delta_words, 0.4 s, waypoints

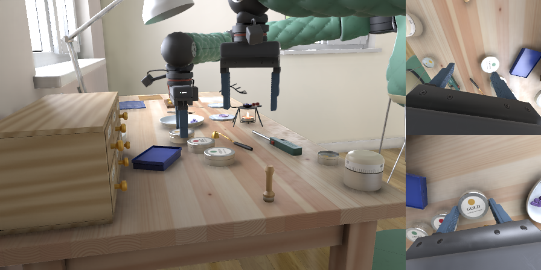R -61 219 879, 0 100 -1, -18 1 98, 69. L 93 117 679, 1 100 0, -96 1 28, 84. Camera 253, -1 26 97, 100 2 0

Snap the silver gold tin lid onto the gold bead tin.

R down 2 tipaway 0 close 11 L right 0 cw 1
